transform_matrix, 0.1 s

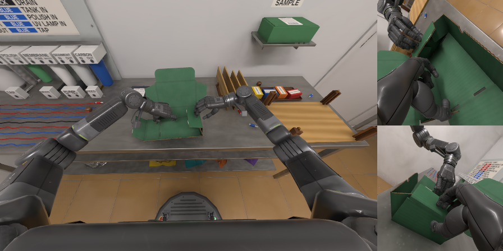R 510 -72 80, -5 56 -83, -8 83 56, 35, tips 15 22 124, 21 71 125, 4 73 125, -13 72 121, -27 74 109. L 504 112 53, 26 2 -97, -5 100 1, 35, tips 17 -12 112, 15 -81 114, 6 -44 73, -10 -41 63, -21 -39 57. Base. Head -1 51. Camera 87 -1 574, 59 -1 -81, -2 -100 0
right matrix: -0.995 -0.079 -0.052 0.510 -0.095 0.825 0.557 -0.072 -0.001 0.559 -0.829 0.080; gripper: 0.035; thumb: 0.015 0.022 0.124; index: 0.021 0.071 0.125; middle: 0.004 0.073 0.125; ring: -0.013 0.072 0.121; little: -0.027 0.074 0.109
left matrix: -0.965 -0.050 0.256 0.504 -0.047 0.999 0.018 0.112 -0.257 0.006 -0.966 0.053; gripper: 0.035; thumb: 0.017 -0.012 0.112; index: 0.015 -0.081 0.114; middle: 0.006 -0.044 0.073; ring: -0.010 -0.041 0.063; little: -0.021 -0.039 0.057
base: 0.000 0.000 0.000
head: -0.017 0.895

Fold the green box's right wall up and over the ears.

right matrix: -0.995 -0.078 -0.054 0.510 -0.095 0.828 0.553 -0.073 0.001 0.555 -0.832 0.078; thumb: 0.015 0.023 0.124; middle: 0.004 0.073 0.126
left matrix: -0.966 -0.049 0.254 0.505 -0.047 0.999 0.017 0.112 -0.255 0.004 -0.967 0.052; gripper: 0.046; thumb: 0.016 -0.004 0.123; index: 0.015 -0.089 0.124; middle: 0.006 -0.044 0.074; ring: -0.010 -0.041 0.064; little: -0.021 -0.039 0.058
